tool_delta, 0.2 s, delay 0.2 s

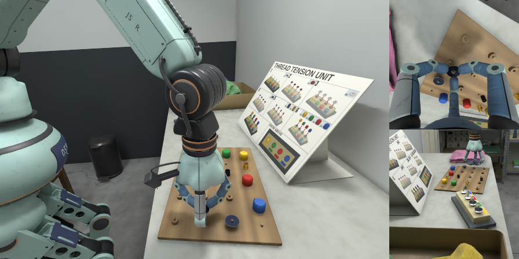R 1 321 287, 0 100 0, 8 0 100, 22, tips 0 -21 132, 16 8 132, -16 9 132. Camera 1118, -2 43 90, 100 5 0

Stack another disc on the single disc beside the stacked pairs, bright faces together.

R509598474500500500485t500502499i497499498m503498498
